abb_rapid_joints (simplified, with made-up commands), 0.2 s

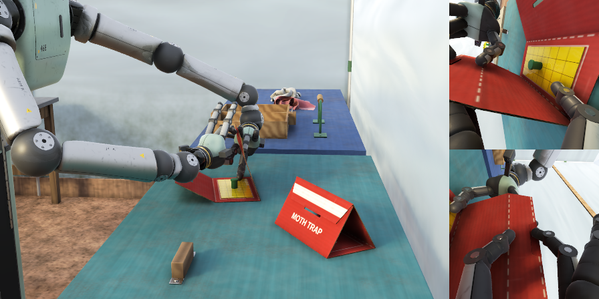R joints 30 29 -58 84 -6 25 33, 603 63 964, 42 90 9, -12 -5 99, 24, tips 0 -23 146, 23 98 133, 0 19 148, -23 98 133. L joints 64 28 -90 37 -52 65 25, 622 129 883, -5 -94 -34, -18 35 -92, 82, tips 0 51 145, 23 -103 129, 0 -49 147, -23 -103 129. Torso joints 786. Base. Camera 767 -1473 1319, -12 96 -24, 99 12 -2
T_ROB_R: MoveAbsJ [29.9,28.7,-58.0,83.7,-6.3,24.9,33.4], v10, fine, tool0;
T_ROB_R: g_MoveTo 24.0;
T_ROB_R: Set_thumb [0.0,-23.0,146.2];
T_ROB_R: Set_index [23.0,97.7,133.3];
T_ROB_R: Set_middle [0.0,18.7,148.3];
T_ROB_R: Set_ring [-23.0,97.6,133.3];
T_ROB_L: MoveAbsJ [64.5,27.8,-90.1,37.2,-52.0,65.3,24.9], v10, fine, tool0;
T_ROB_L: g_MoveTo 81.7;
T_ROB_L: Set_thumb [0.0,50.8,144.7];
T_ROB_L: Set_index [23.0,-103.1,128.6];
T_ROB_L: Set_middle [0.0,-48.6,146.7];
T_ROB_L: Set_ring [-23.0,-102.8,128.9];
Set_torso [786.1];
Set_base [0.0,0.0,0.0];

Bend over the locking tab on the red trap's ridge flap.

T_ROB_R: MoveAbsJ [30.2,28.9,-58.0,84.1,-7.0,23.8,34.2], v10, fine, tool0;
T_ROB_R: g_MoveTo 8.3;
T_ROB_R: Set_thumb [0.0,-17.3,144.5];
T_ROB_R: Set_index [23.0,98.3,133.8];
T_ROB_R: Set_middle [0.0,9.3,145.1];
T_ROB_R: Set_ring [-23.0,98.3,133.8];
T_ROB_L: MoveAbsJ [64.0,28.1,-89.6,37.7,-51.9,64.5,24.3], v20, fine, tool0;
T_ROB_L: g_MoveTo 88.0;
T_ROB_L: Set_thumb [0.0,58.8,144.5];
T_ROB_L: Set_index [23.0,-103.1,129.4];
T_ROB_L: Set_middle [0.0,-47.4,147.4];
T_ROB_L: Set_ring [-23.0,-103.1,129.0];
Set_base [-0.1,0.1,0.0];
